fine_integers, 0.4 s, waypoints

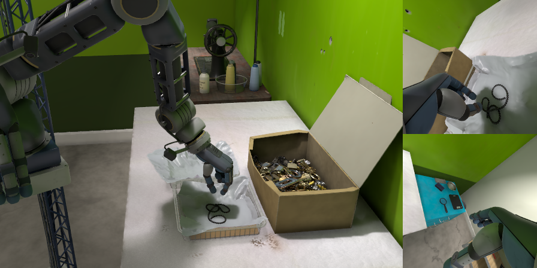R 639 67 382, 0 0 -100, 100 0 0, 81, tips 13 -10 103, 18 89 104, 3 90 105, -11 90 102. L 427 536 67, 0 1 -100, -76 -65 0, 2, tips 13 -29 104, 13 -50 105, 5 -37 62, -9 -34 55. Camera 1139 8 645, -75 50 -43, 56 83 -1
63885,6716,38154,-22209,-22208,36,8060,1251,-1033,10330,1776,8897,10428,329,8961,10529,-1056,8988,10219,42695,53586,6717,-28450,13200,24,223,1265,-2863,10391,1315,-5023,10497,528,-3668,6182,-862,-3402,5492

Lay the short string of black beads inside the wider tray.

63896,6715,38146,-22213,-22207,22,8060,1251,-1032,10330,1776,8897,10428,329,8961,10529,-1056,8988,10219,43028,58604,13826,-28697,13131,-55,0,1275,-3242,10287,1344,-4607,10371,531,-3652,6217,-842,-3402,5525
